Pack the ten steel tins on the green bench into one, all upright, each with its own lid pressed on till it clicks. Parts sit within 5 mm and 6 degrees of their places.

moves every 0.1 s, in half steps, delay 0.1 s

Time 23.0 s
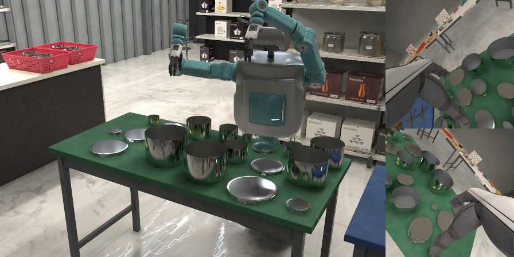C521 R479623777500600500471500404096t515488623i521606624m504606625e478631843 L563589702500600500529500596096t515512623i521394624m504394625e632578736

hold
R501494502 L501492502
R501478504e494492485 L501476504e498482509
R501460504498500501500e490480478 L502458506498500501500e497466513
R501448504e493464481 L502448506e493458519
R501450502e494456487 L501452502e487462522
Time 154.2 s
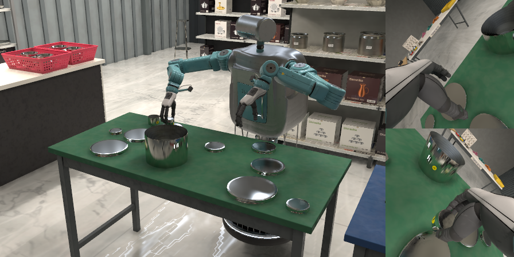C521 R469679747500600500449500414047t515513624i521575625m503574625e477633840 L555643642500600500574500567087t515504625i521402626m504402625e642621653

R474490540500536500500
R474488540500536500500
R474490542502536499500
R474490542502536499500
R474488542500536500500
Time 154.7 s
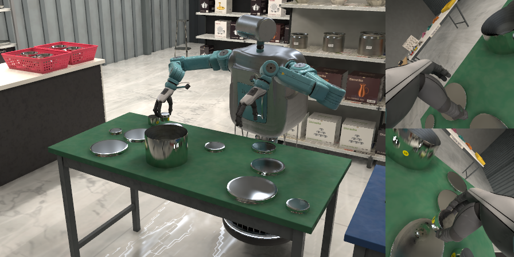C521 R462676758501600500423501436047t515513624i521575625m503574625e479630847 L555643642500600500574500567087t515504625i521402626m504402625e642621653

R474488542500536500500
R474490542502536499500
R474490540502536499500
R474488540501536502500
R474488542501536502500
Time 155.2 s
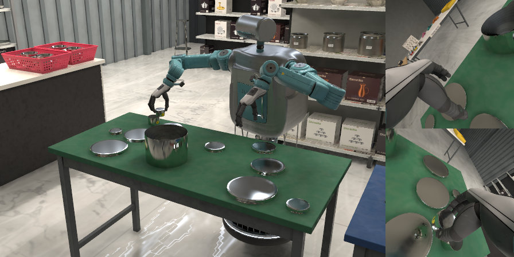C521 R455673769501600500406501465047t515513624i521575625m503574625e481628852 L555643642500600500574500567087t515504625i521402626m504402625e642621653

R474492542500536500500
R474494542502536499500
R474498540502536499500
R474504540500536500500
R477518537500532500500
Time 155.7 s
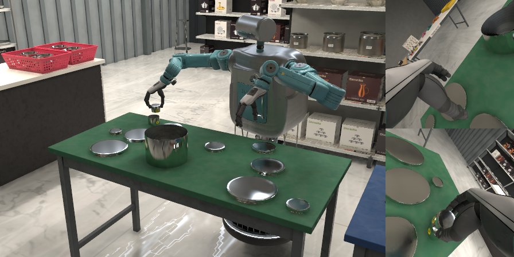C521 R448671781501600500400501498047t515513624i521575625m503574625e482626854 L555643642500600500574500567087t515504625i521402626m504402625e642621653

R483536530500524500500
R488534518500516500500
R496518507
hold
hold
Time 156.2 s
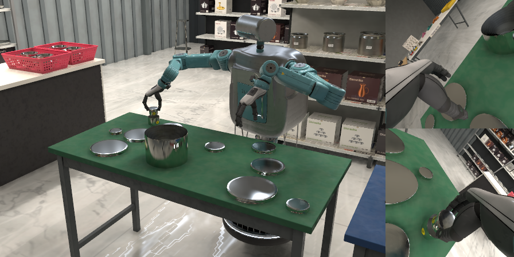C521 R445677786501600499401501514047t515513624i521575625m503574625e483627855 L555643642500600500574500567087t515504625i521402626m504402625e642621653

R500502500t499511499m501496499
R499510502
R497522505
R497530503
R498534501e499502496
R500532500
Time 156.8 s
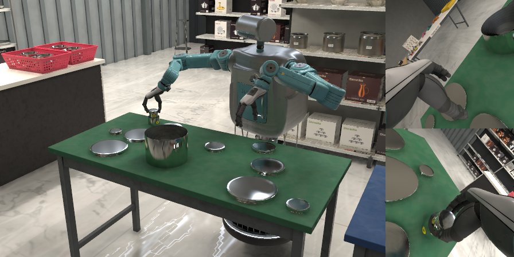C521 R445681787501600500401501514047t514513624i521575625m504574625e483628856 L555643642500600500574500567087t515504625i521402626m504402625e642621653

R500522500
R502512499
R502508499t501512499
hold
hold
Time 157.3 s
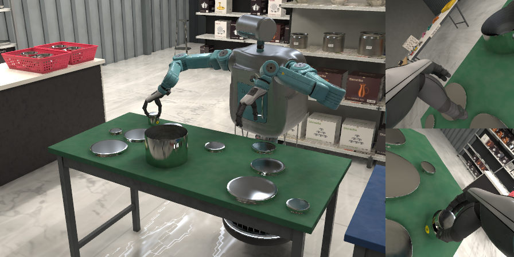C521 R444686787500600500401500514047t514512624i521575625m504574625e483629855 L556643642500600500574500567087t515504625i521402626m504402625e642621653

R502504499t501509499i500495499m500497500
Rt500503500i500498500m500499500
R502502499t500499500i500501500m500501500
R502500499t500499500
R502488499t500499500i500502500m500502500
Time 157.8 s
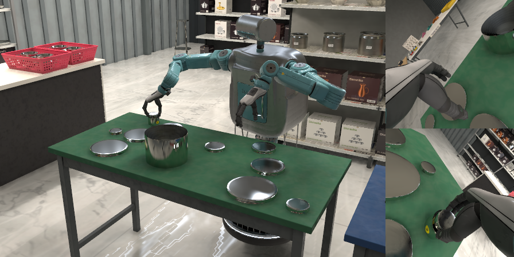C521 R444686787500600500401500514048t515511624i521575625m504574625e483629855 L556643642500600500574500567087t515504625i521402626m504402625e642621653

R500474500t500498500i500503500m500503500
R501462502t500495500i500507500m500508500
R500460500t500491500i500512500m500513500
R500474500t500487500i500516500m500517501
Rt500489500i500514500m500515501
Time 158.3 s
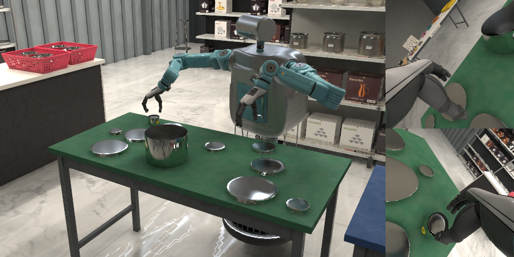C521 R445679787501600500401501513063t515506625i521584625m504583625e483627856 L556643642500600500574500567087t515504625i521402626m504402625e642621653

Rt501494500m500509500
hold
R497502497500498500500
R474506480500492500500
R448510463500484500500
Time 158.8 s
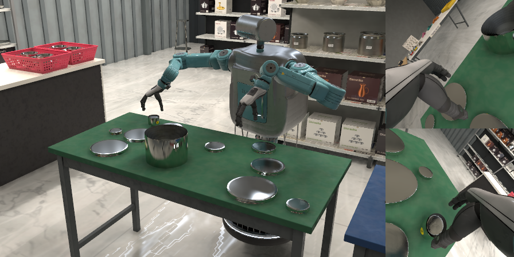C521 R444678786501600500401501513087t515495625i521597625m504598625e483626856 L555643642500600500574500567087t515504625i521402626m504402625e642621653

R430514451500478500500
R423516447501476502500
R420516443501474502500
R419516441501474502500e479514439
R419516441499474502500e480510435
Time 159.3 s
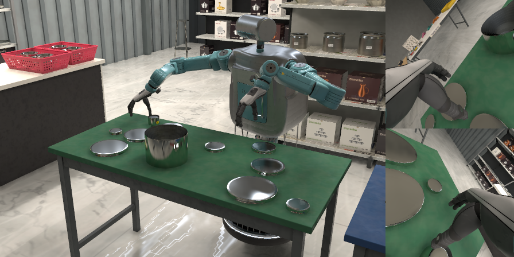C521 R427682774501600500400501494087t515495625i521597625m504598625e478632844 L555643642500600500574500567087t515504625i521402626m504402625e642621653

R417516442499474502500
R417516442499474502500
R420516443499474502500
R430514449501476502500
R441512458501482502500
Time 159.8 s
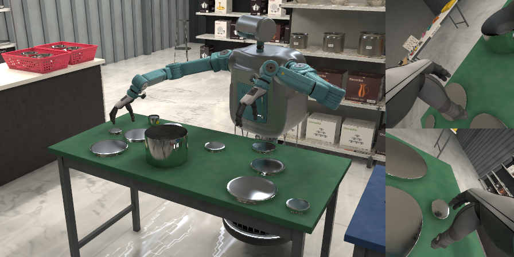C521 R406686759501600500404501471087t515495625i521597625m504598625e474635824 L555643642500600499574500567087t515504625i521402626m504402625e642621653

R464506475499490502500
R487502491499496502500
hold
hold
R500522500t500502500i500497500m500497500
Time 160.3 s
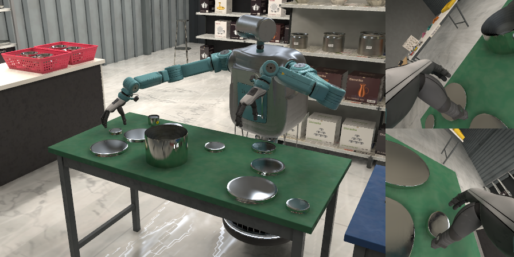C521 R398688753500600500407500462087t515495625i521597625m504598625e474635811 L555643642500600500574500567087t515504625i521402626m504402625e642621653

R500542500t500504500i500495500m500495500
R500548500t500504500i500495500m500495500
R500540500t500504500i500495500m500495500
R500524500t499504500i500495500m500495500
R499508498t499504500i500495500m500495500
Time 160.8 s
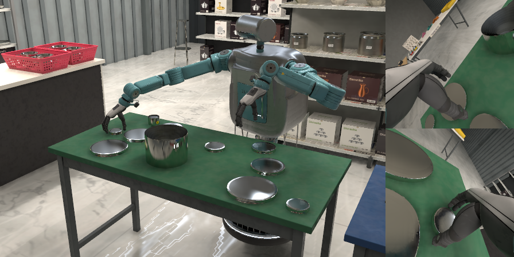C521 R398697753500600500407500462077t516500625i521592625m504592625e475638809 L555643642500600500574500567087t515504625i521402626m504402625e642621653

Rt500503500i500495500m500495500
Rt500503500i500495500m500495500
Rt500504500i500495500m500495500
R502504501500500500500i500495500m500495500
Rt500504500i500495500m500495500
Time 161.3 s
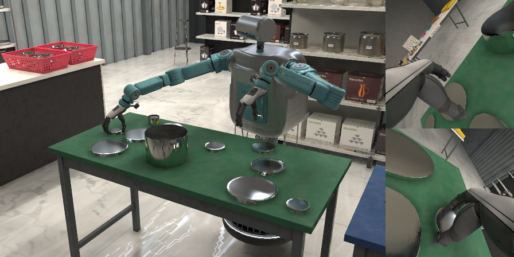C521 R397697753499600500407500462067t515503625i521585625m504586625e475639809 L556643642500600500574500567087t515504625i521402626m504402625e642621653

Rt500499500i500501500m500499500
Rt500503500i500498500
Rt500507500i500496500m500499500
R500500500
R501476502t500508500i500495500m500498500
R505448505500502500500m500497500
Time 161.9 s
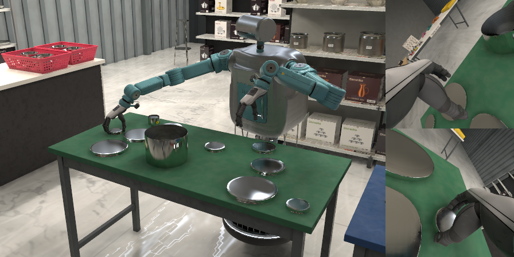C521 R398697753499600500407499462064t515505624i521583625m504584625e475639809 L556643642500600500574500567087t515504625i521402626m504402625e642621653

R523430516500508500500e491470557
R546430531500514500500e493470579
R565454546499520498500e501480593
R578478555499524498500
R584494558499526498500
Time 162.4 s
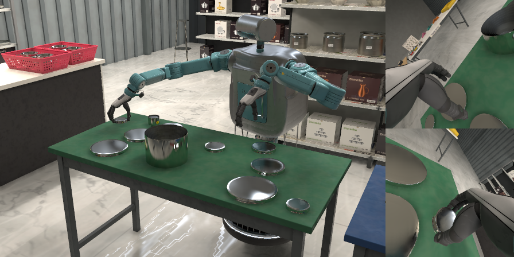C521 R406682759499600500404499471064t515505624i521583625m504584625e474633825 L555643642500600500574500567087t515504625i521402626m504402625e642621653

R584496558500528500500
R585496559501528498500
R585498559501526498500
R585500559499526498500
R584502558499526498500
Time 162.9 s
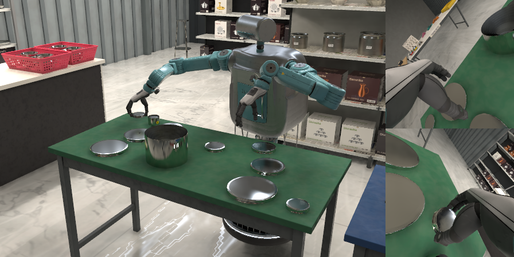C521 R428681774499600500400499495064t515505624i521583625m504584625e479631845 L555643642500600500574500567087t515504625i521402626m504402625e642621653

R574508550501524498500
R559514540501520498500
R534512524
hold
hold
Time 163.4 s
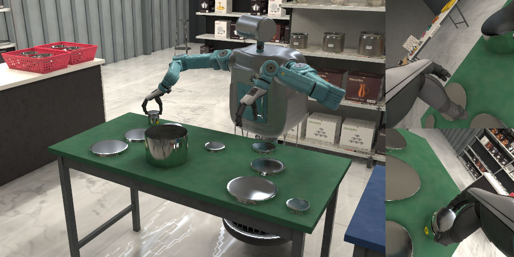C521 R445683786499600500401499513064t515505624i521583625m504584625e483629855 L555643642500600500574500567087t515504625i521402626m504402625e642621653

hold
hold
hold
R497506497
R496514495
R497520497
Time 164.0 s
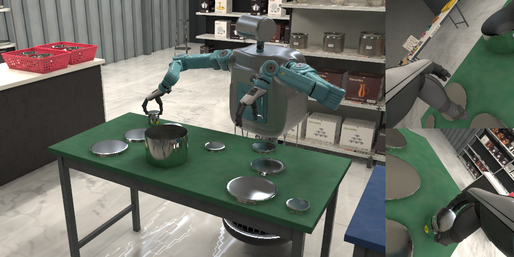C521 R445683786500600500401500513064t515505624i521583625m504584625e483629855 L555643642500600500574500567087t515504625i521402626m504402625e642621653

R499522498
R500518500
R500514500
R500508500500502500500
hold
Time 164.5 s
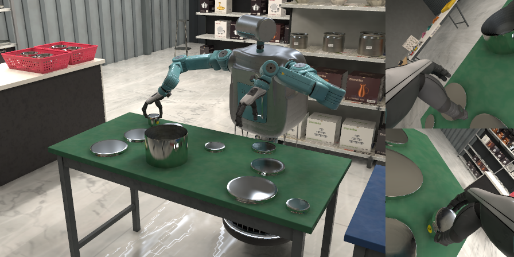C521 R445688785500600500401500513064t515505624i521583626m504584625e483631854 L555643642500600500574500567087t515504625i521402626m504402625e642621653

hold
Rt501505501i500496500
Rt500502500i500499500m500499500
Rt500499500i500501500m500501500
Rt500499500i500502500m500502500
Rt500498500i500502500m500502500
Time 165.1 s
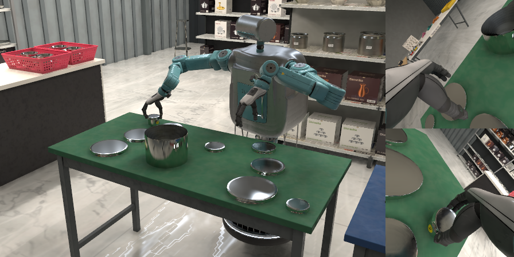C521 R445688785500600500401500514066t515503624i521584626m504585625e483631854 L555643642500600500574500567087t515504625i521402626m504402625e642621653

Rt500498500i500503500m500503500
Rt500495500i500507500m500507500
Rt500491500i500512500m500511500
Rt500494500
Rt501498500
R500498500
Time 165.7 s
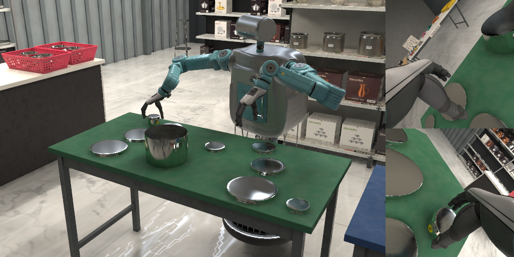C521 R445688785500600500401500514087t515495624i521597626m504597625e483631854 L555643642500600500574500567087t515504625i521402626m504402625e642621653

R500484500e499488502
R504472501
R524478497
R548492495
R560500494
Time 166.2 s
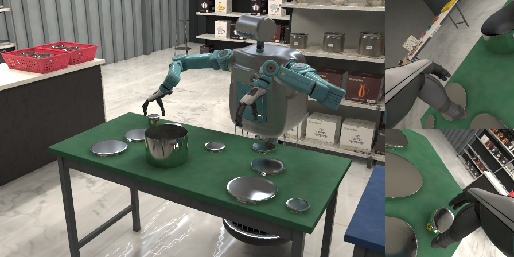C521 R448684785500600500401500514087t515496625i521597626m504597625e483629854 L555643642500600500574500567087t515504625i521402626m504402625e642621653

R559506496
R549534499
R536558502
R526558503m501496501
Rm501491503
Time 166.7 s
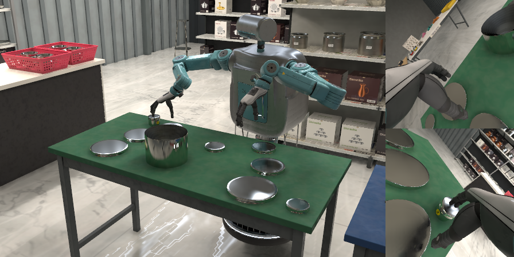C521 R459687784493600499401493514095t515496625i522603624m504607622e483631854 L556643642500600500574500567087t515504625i521402626m504402625e642621653

R490500501499500496500t500496500i499496502m500491505
Rm500489506
Rm500491504
Ri500501500m500497502
R500508500
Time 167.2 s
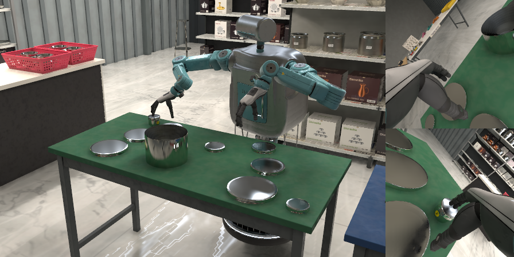C521 R458686784491600499401491514095t515492624i521600626m504602626e483632853 L556643642500600500574500567087t515504625i521402626m504402625e642621653

R500506500m500496501
Rm500497500
R500504500
R500502500
R500498500500500494500
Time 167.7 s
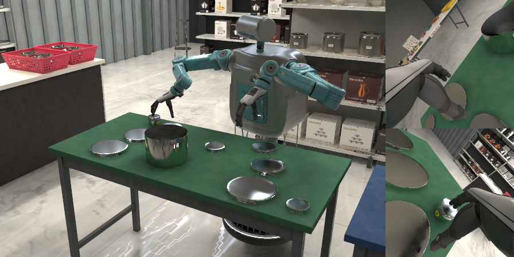C521 R458686784493600499401493514096t515492624i521602625m504602626e483632854 L556643642500600500574500567087t515504625i521402626m504402625e642621653

R498490499501498487500m500496500
R496480499502498483500
R496476501501500487500m500501499
R498478501m500503499
hold
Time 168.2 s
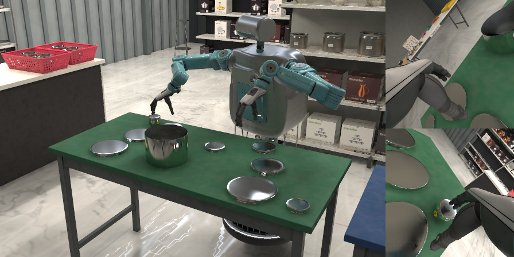C521 R458682784502600500401502514094t515492624i521602625m504600625e483630854 L555643642500600500574500567087t515504625i521402626m504402625e642621653

R500496500m500502500
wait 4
R498500499
hold
hold
hold
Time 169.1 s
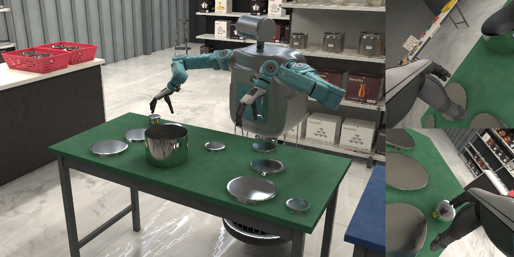C521 R458681784502600500401502514096t515492624i521602625m504602625e483629854 L555643642500600500574500567087t515504625i521402626m504402625e642621653

R476504503
R450510508499500502500
R441512510
R444514509501498504500
R466530505
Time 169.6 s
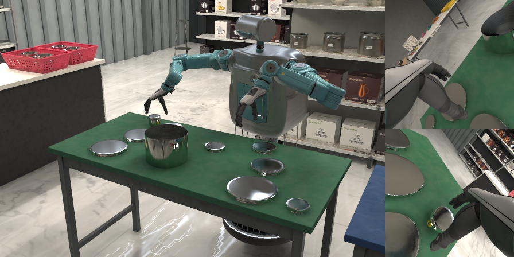C521 R448683785501600500401501514096t515492624i521602625m504602625e483629855 L555643642500600500574500567087t515504625i521402626m504402625e642621653

R488546501
R498534501
hold
hold
hold
R506500498498502501500t500506500i500497500m500495500
